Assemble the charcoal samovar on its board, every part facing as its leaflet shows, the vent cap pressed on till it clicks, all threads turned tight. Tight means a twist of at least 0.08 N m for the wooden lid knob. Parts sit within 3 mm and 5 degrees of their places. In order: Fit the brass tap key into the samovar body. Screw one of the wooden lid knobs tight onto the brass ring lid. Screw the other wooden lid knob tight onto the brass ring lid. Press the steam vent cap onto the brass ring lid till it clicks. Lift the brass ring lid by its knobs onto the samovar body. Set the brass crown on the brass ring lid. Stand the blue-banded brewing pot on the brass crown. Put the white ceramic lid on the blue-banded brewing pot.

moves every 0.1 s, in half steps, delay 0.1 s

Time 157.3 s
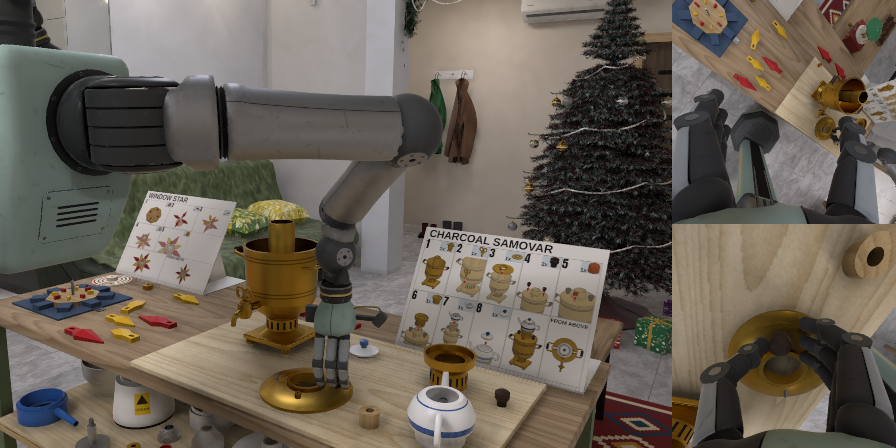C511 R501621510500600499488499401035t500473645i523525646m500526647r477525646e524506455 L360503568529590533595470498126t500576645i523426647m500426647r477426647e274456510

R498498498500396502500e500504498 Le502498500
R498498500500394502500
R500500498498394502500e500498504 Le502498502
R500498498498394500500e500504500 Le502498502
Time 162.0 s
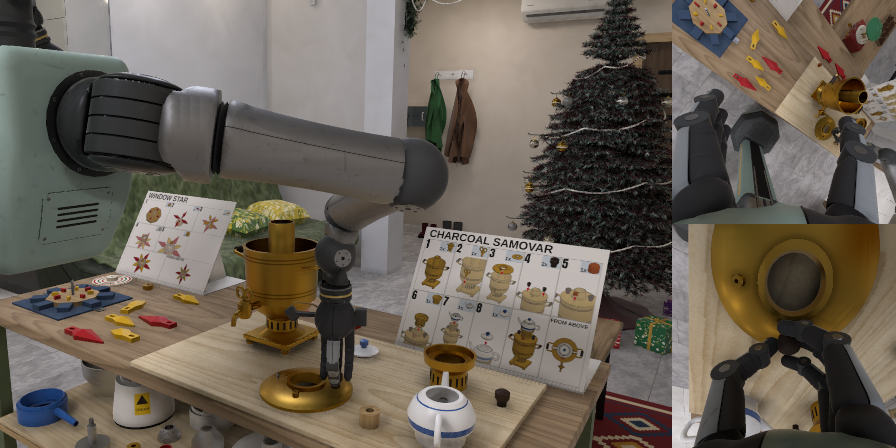C511 R501621509500600500531500595020t500486644i523502641m500524647r477502641e525522446 L361503567529590533595470498126t500576645i523426647m500426647r477426647e274456510

R500498502498522500500t500500499m500501500
R502498504t500500499i500501500r500501500
R502500504t500500499i500502500m500501500r500502500
R502500502t500500499
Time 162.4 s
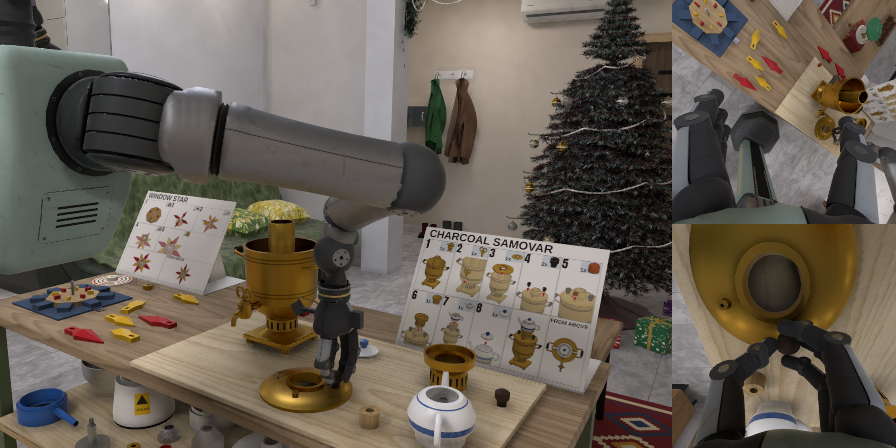C511 R501621509500600499548500588025t500483644i523502641m500526648r477502641e525522447 L361503567529590533595470498126t500576645i523426647m500426647r477426647e274456510

R502498500500498500500t500498500i500504501m500503500r500504501
R500498500502484500500t500493500i500512502m500505499r500512502
R500498500500466500500t500489501i500517504m500505499r500517504
R502498498500436500500t500490501i500516504m500502499r500516504e501486506
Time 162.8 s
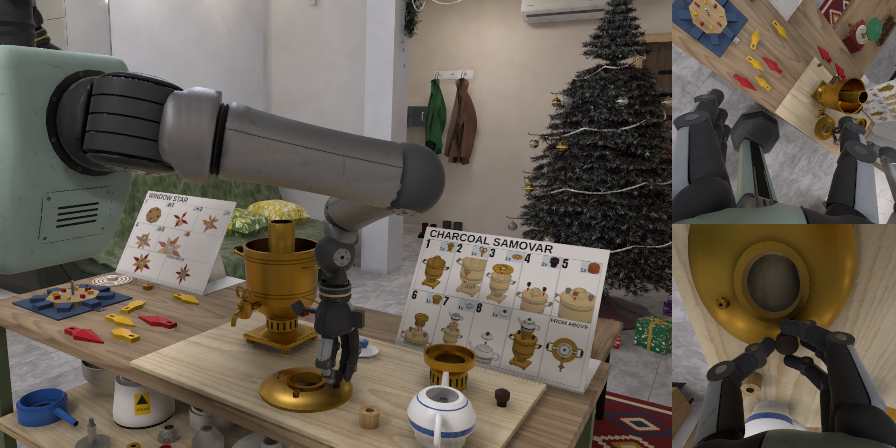C511 R501622510500600500543500590030t500480644i523507642m500528647r477507642e525522447 L361503568529590533595470498126t500576645i523426647m500426647r477426647e274456510

R502498496498408502500t500495501i500511503m500499500r500511503
R502498496498396502500i500507502m500497500r500507502
R500500498500396502500m500497500
R500500498500396502500m500497500e501482506
